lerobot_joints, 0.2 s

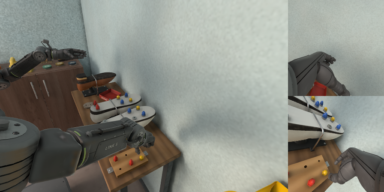R joints 94 77 -122 95 92 -25 -6, 501 -405 83, -1 1 -100, 93 35 0, 17, tips 12 19 104, 13 60 105, 5 36 62, -9 34 55, -18 32 50. L joints -4 38 4 134 38 -38 96, 497 201 301, 51 -85 -9, -86 -52 2, 81, tips 13 10 103, 18 -89 104, 3 -89 105, -11 -90 102, -24 -88 86. Torso joints 750. Base. Camera 238 -736 592, 53 66 -53, 79 -61 3
{"right_j1.pos": 93.9, "right_j2.pos": 77.2, "right_j3.pos": -122.3, "right_j4.pos": 95.3, "right_j5.pos": 92.3, "right_j6.pos": -24.8, "right_j7.pos": -5.5, "right_grip.pos": 21, "right_thumb_x.pos": 12.4, "right_thumb_y.pos": 18.9, "right_thumb_z.pos": 104.2, "right_index_x.pos": 13.0, "right_index_y.pos": 60.0, "right_index_z.pos": 105.2, "right_middle_x.pos": 4.9, "right_middle_y.pos": 36.3, "right_middle_z.pos": 62.1, "right_ring_x.pos": -8.6, "right_ring_y.pos": 34.0, "right_ring_z.pos": 55.1, "right_little_x.pos": -18.2, "right_little_y.pos": 32.3, "right_little_z.pos": 49.5, "left_j1.pos": -3.7, "left_j2.pos": 38.3, "left_j3.pos": 4.4, "left_j4.pos": 134.3, "left_j5.pos": 38.1, "left_j6.pos": -37.5, "left_j7.pos": 95.6, "left_grip.pos": 100, "left_thumb_x.pos": 12.6, "left_thumb_y.pos": 10.3, "left_thumb_z.pos": 103.3, "left_index_x.pos": 17.8, "left_index_y.pos": -89.0, "left_index_z.pos": 104.3, "left_middle_x.pos": 3.3, "left_middle_y.pos": -89.5, "left_middle_z.pos": 105.3, "left_ring_x.pos": -10.6, "left_ring_y.pos": -90.1, "left_ring_z.pos": 102.1, "left_little_x.pos": -23.6, "left_little_y.pos": -87.9, "left_little_z.pos": 85.7, "t1.pos": 750.3, "forward.pos": 0.0, "left.pos": 0.0, "turn_left.pos": 0.0}

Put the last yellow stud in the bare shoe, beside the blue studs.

{"right_j1.pos": 90.5, "right_j2.pos": 75.7, "right_j3.pos": -121.7, "right_j4.pos": 92.7, "right_j5.pos": 97.7, "right_j6.pos": -22.2, "right_j7.pos": -13.2, "right_grip.pos": 21, "right_thumb_x.pos": 12.3, "right_thumb_y.pos": 18.8, "right_thumb_z.pos": 104.1, "right_index_x.pos": 12.8, "right_index_y.pos": 59.8, "right_index_z.pos": 105.2, "right_middle_x.pos": 4.8, "right_middle_y.pos": 36.4, "right_middle_z.pos": 61.8, "right_ring_x.pos": -8.7, "right_ring_y.pos": 33.8, "right_ring_z.pos": 55.2, "right_little_x.pos": -17.7, "right_little_y.pos": 32.3, "right_little_z.pos": 49.3, "left_j1.pos": -3.9, "left_j2.pos": 38.2, "left_j3.pos": 4.5, "left_j4.pos": 134.4, "left_j5.pos": 38.1, "left_j6.pos": -37.5, "left_j7.pos": 95.6, "left_grip.pos": 100, "left_thumb_x.pos": 12.6, "left_thumb_y.pos": 10.3, "left_thumb_z.pos": 103.3, "left_index_x.pos": 17.8, "left_index_y.pos": -89.0, "left_index_z.pos": 104.3, "left_middle_x.pos": 3.3, "left_middle_y.pos": -89.5, "left_middle_z.pos": 105.3, "left_ring_x.pos": -10.6, "left_ring_y.pos": -90.1, "left_ring_z.pos": 102.1, "left_little_x.pos": -23.6, "left_little_y.pos": -87.9, "left_little_z.pos": 85.7, "t1.pos": 750.4, "forward.pos": -0.1, "left.pos": -0.1, "turn_left.pos": 0.0}
